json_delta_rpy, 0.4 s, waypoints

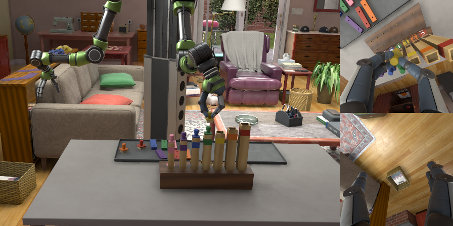R 274 -599 115, 0 0 -100, 100 0 0, 126, tips 0 -75 146, 12 74 147, -12 74 147. L 521 615 280, 0 -5 -100, 2 100 -5, 6, tips 0 11 144, 12 -14 146, -12 -11 146. Base. Camera 1790 1198 722, -81 -49 -31, -53 85 3

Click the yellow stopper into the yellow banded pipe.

{"right": {"position": {"x": 0.1, "y": 0.5, "z": 0.3}}, "left": {"position": {"x": 28.7, "y": 64.8, "z": 1.3}, "rotation": {"roll": -0.1, "pitch": -0.5, "yaw": -0.8}, "grip": 0.00, "thumb": {"thumb_x": 0.0, "thumb_y": -12.2, "thumb_z": -5.1}, "index": {"index_x": 0.0, "index_y": 11.7, "index_z": -4.2}, "middle": {"middle_x": 0.0, "middle_y": 10.3, "middle_z": -4.4}}, "base": {"forward": 0.0, "left": -0.1, "turn_left": 0.0}}
